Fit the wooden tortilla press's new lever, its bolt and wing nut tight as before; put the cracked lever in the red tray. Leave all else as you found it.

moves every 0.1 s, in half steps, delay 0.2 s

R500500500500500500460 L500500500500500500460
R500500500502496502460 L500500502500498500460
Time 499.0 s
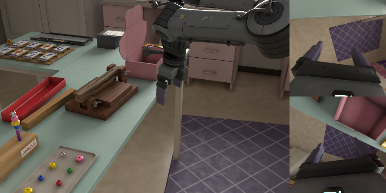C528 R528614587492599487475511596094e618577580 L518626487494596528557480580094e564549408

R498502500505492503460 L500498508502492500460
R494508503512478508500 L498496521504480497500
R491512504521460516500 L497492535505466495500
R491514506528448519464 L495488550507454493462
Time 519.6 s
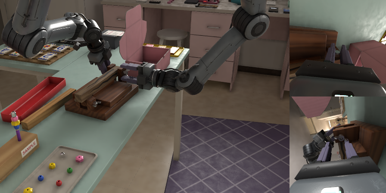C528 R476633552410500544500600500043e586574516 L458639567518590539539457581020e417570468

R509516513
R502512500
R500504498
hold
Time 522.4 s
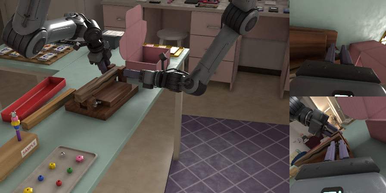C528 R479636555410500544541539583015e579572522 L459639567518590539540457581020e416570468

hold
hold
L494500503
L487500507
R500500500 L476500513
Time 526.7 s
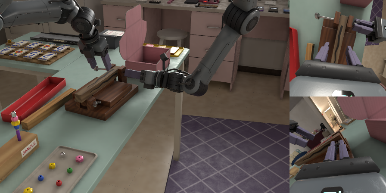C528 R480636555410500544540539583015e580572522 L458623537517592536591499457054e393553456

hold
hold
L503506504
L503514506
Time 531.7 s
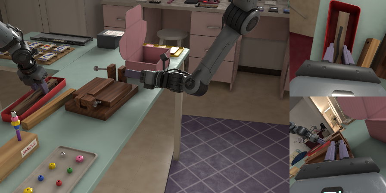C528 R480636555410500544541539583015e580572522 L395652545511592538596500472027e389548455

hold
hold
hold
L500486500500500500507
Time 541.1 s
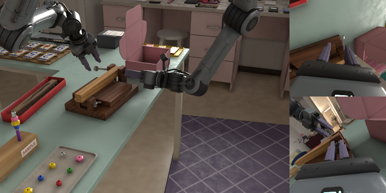C528 R480636555410500544541539583015e580572522 L445631564526590534561457567044e410566468

L490504520492474489500
L494500511497486494500
hold
hold
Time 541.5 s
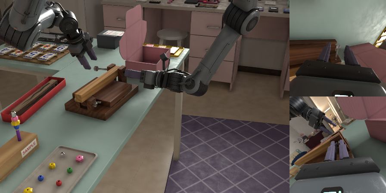C528 R480636555410500544541539583015e580572522 L442632570528590534536458583044e412567472

hold
R498500500 L500506502
R496500501 L503512504
R493500503 L507520507
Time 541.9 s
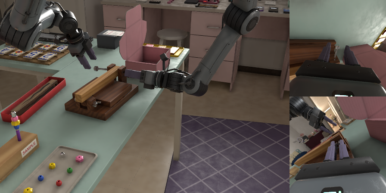C528 R480636555410500544540539583015e580572522 L442632570528590534535458583044e413567472

R491500504 L512530510
R491498504 L512536512
L511534512500500500460
R498500502 L508524509500500500460
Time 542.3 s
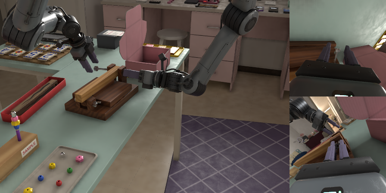C528 R478636556410500544540539583015e578572522 L444638572528590534535458583044e415568474

L505512505500500500460
hold
L500502500
L500502498500500500471
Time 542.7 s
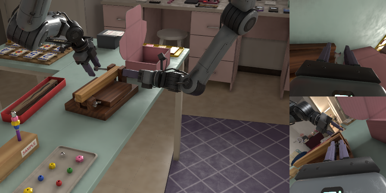C528 R478636556410500544540539583015e578572522 L445642574528590534535458583029e416568476

hold
hold
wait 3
L500500500501500504500
L498494500504500509500e504504489
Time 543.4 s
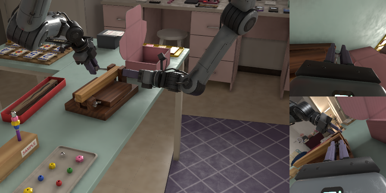C528 R478636556410500544540539583015e578572522 L445642574528590534535457583020e416568476

L496490501507500513500
L498490500507500513500
L500490500506500509500
L506494497503502506500
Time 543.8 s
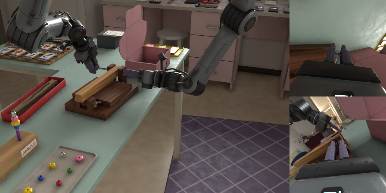C528 R478636556410500544540539583015e578572522 L444640574520591537538458582020e416569473

L509498496
L509500494
L509500494
L511500494
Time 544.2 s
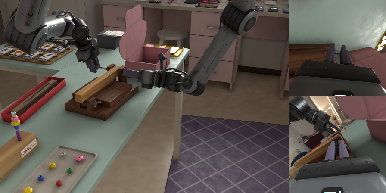C528 R478636556410500544540539583015e578572522 L446639573518590539540457581020e416569471

L511500494
L511500494
L511500494
L509500494
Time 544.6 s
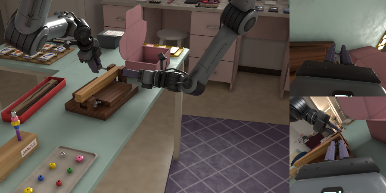C528 R478636556410500544540539583015e578572522 L448639572518590539540457581020e417569470

L509500494
L509500494
L511500494
L511498494
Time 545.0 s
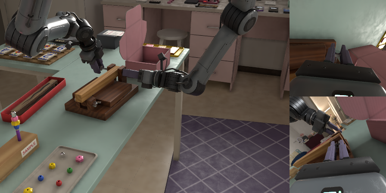C528 R478636556410500544540539583015e578572522 L451640571518590539540457581020e417570470

L509498494
L509500494
L509502494
L511500494
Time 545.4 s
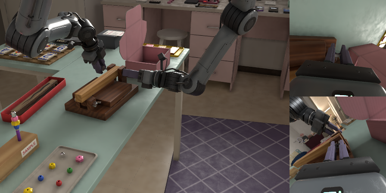C528 R478636556410500544540539583015e578572522 L453639570518590539540457581020e418570469

L511500494
L509500494
L509500494
L509500494
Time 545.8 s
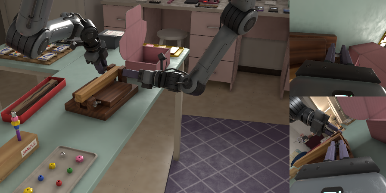C528 R478636556410500544540539583015e578572522 L455639569518590538540457581020e419571468

L509500494
L509500494
L509500494
L509500494
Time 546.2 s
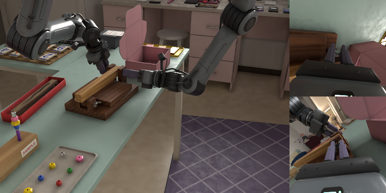C528 R478636556410500544540539583015e578572522 L457640568518590538540457581020e419571467

L509500494
R500500500
hold
hold
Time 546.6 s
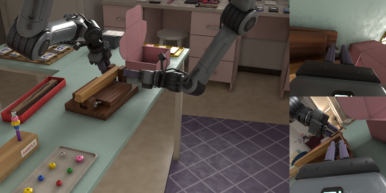C528 R478636556410500544540539583015e578572522 L459640567518590539540457581020e419571467

R496500501 L502500498
R494500501496500501500 L500500498
R494500503478500510500
R494500503456500523500
R496500501446502527500
R498500500444502527500
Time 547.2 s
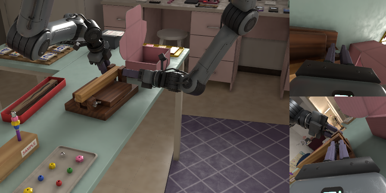C528 R478636556410500543536556575015e579572521 L458640567518590539540457581020e419571467

R498500500444500527500
R498500500444500527500
R498500500444500527500
R498500500444502527500
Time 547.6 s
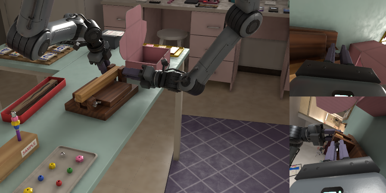C528 R478636556410500544521587544015e581573518 L458639567518590539540457581020e419571467

R498500500446502527500
R498500500450500526500
R500500498469500516500
R504500497
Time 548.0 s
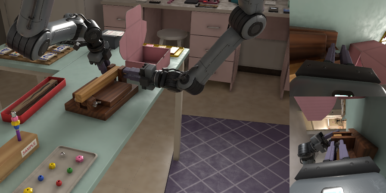C528 R478636556410500544502600505015e584574515 L458639567518590539540457581020e419571467

R506500497 L502500498
R507500495500500500500
hold
hold
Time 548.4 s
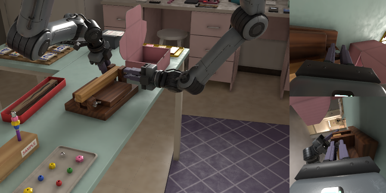C528 R478636556410500544500600500015e585574515 L459639567519590538540457581020e420571467

R500500500500500500500
hold
hold
hold
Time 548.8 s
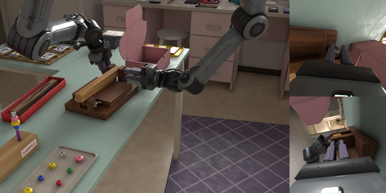C528 R478636556410501544500600499015e585574515 L459639567519590538540457581020e420571467

R502500498500500500529
hold
hold
hold
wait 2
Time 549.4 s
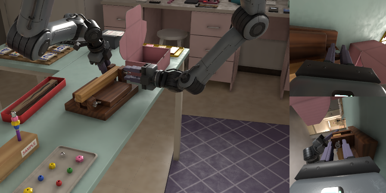C528 R478636556410501544500600499044e585574515 L459639567518590538540457581020e419571467

hold
R495494495
R491486485
R488486482
R490492481
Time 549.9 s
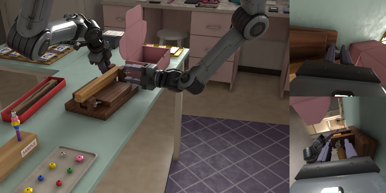C528 R478635555410501544500600500044e586574515 L459639567518590538540457581020e419571467

R490490481
R493486483
R496476491
R499464496
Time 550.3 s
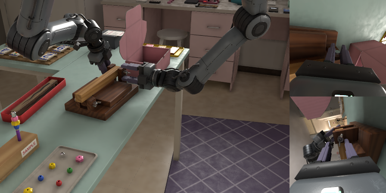C528 R476632550410501544500600499044e587574515 L459639567518590539540457581020e419571467

R501468504
R505476513502500502500
R511486524
R517496533
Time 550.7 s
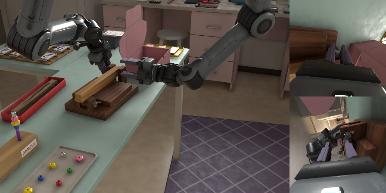C528 R476626550410501544501600499044e591572518 L459639567518590538540457581020e420571467

R520500539
R520500543
R517506533
R510514519
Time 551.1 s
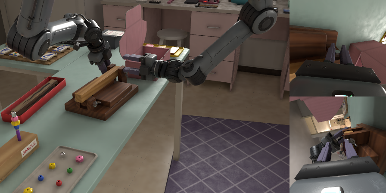C528 R479625558410500544500600500044e594570521 L459639567518590538540457581020e419571467

R503526507
R502538502
R499534494
R496524489
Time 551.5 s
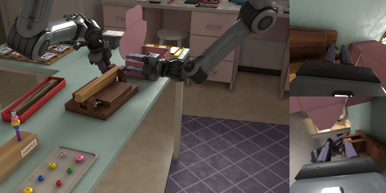C528 R481629561410500544500600500043e590571519 L459639567518591538540457581020e420571467

R487512476
R483504465
R480502459
R477500456
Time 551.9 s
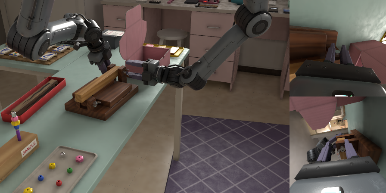C528 R480633558410500544500600501044e587573516 L459639567519591538541457581021e419571467

R481494465
R490486481
R494474491e513492516
R497464496e521486524
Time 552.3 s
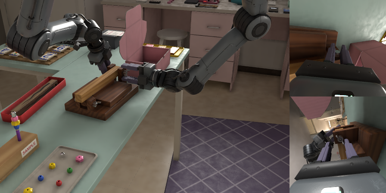C528 R476633551410500544500600500044e587574514 L459639567518590538540457581020e420571467

R501466504
R504476511
R510488522
R517496533
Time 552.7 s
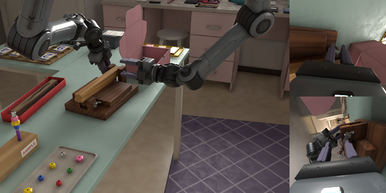C528 R476626550410500544500600500044e591572518 L459639567519590538540457581020e420571467

R522498541
R523500544
R517506533
R509514517
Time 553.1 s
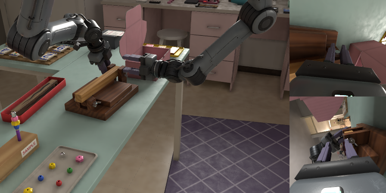C528 R479625558410500544500600500044e593570521 L459639567518590538540457581020e419571467

R506526509
R503538504
R499534494
R495524487
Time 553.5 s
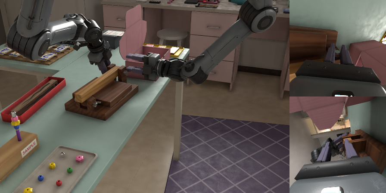C528 R481629561410499544500600500043e590571520 L459639567518591538540457581020e420571467

R487514476
R481506467
R478500459
R478498457
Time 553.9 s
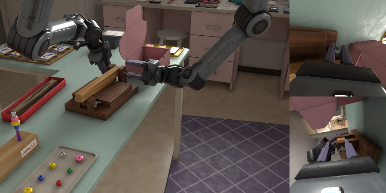C528 R480633558410500544500600501044e587573516 L459639567519591538540457581021e419571467

R483494467
R490488480
R494474491
R497462496
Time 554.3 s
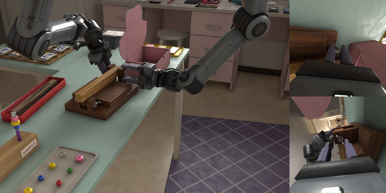C528 R476633551410500544500600500044e587574514 L459639567519590538540457581020e419571467

R503464506
R506476511
R510488522
R517496533e508490521
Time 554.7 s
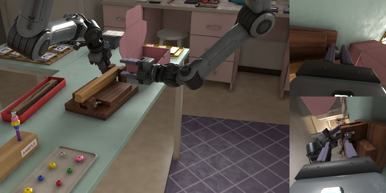C528 R476626550410500544500600500044e592572518 L459639567518590538540457581020e420571467

R520500539
R520500543
R517506533
R510514519
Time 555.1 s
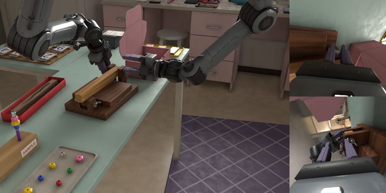C528 R479625558410500544500600500044e593570522 L459639567518590538540457581020e419571467

R503526507
R503538504
R499534494
R495526487
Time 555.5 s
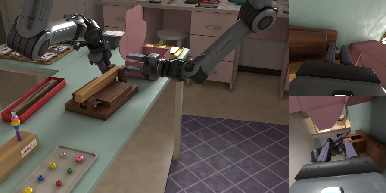C528 R481629561410500544500600500043e590571520 L459639567518591538540457581020e420571467

R487514476
R483504467
R480500459
R477500456
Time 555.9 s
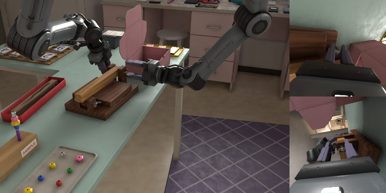C528 R480633558410500544500600500044e587573517 L459639567519591538540457581021e419571467

R481494465
R490486480
R496474491
R497462496
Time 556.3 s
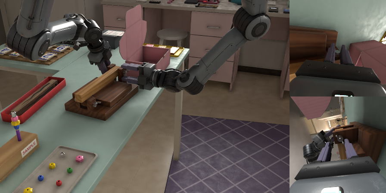C528 R476633550410500544500600500044e587574514 L459639567519590538540457581020e420571467

R501466506
R504476511
R510488522
R517496535
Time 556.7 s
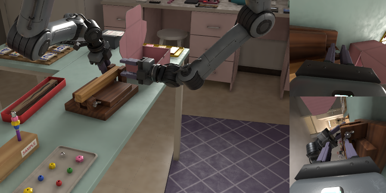C528 R476626550410500544500600500044e591572518 L459639567519590538540457581020e420571467

R520500541e508488521
R522500543
R517506533
R510514519
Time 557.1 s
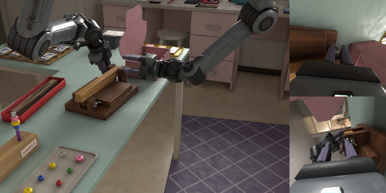C528 R479625558410500544500600500044e593570522 L459639567518590538540457581020e420571467

R504524509
R503536504
R500530500
hold
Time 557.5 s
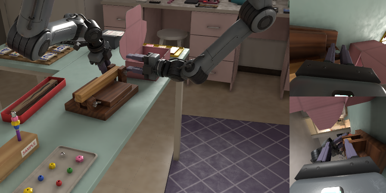C528 R481628561410499544499600500042e591571520 L459639567519590538540457581020e419571467

hold
R498502498
R500502498
R509502494
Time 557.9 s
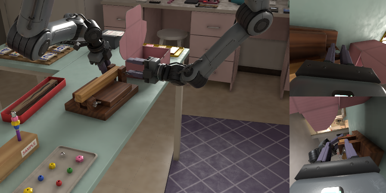C528 R481631561410500544500600500043e589572519 L459639567519590538540457581020e419571467

R522502488
R524502485506500497500
R513502491517500491500
R501502494533500483500
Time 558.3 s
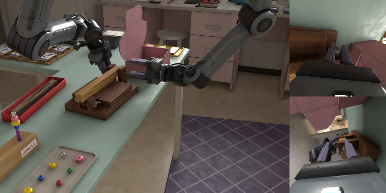C528 R485632559410500544501600502044e592571519 L459639567519590538540457581020e419571467

R497504493550500476500
R495504493558500473500
R495504493559500470500
R495506493561500468500
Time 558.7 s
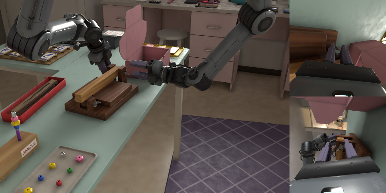C528 R485633558410500544517592535044e590571520 L459639567519590538540457581020e419571467

R494506491559500470500
R495504493559500470500
R497506493559500470500e478498510
R497506493559500470500
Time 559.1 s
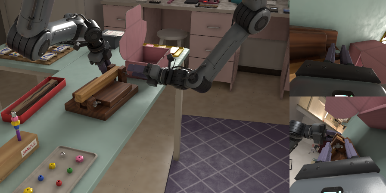C528 R484634556410500544535560572044e587571522 L459639567519590538540457581020e420571467

R495506493561500470500
R495506493561500470500
R491506494557500471500
R486504501548500476500
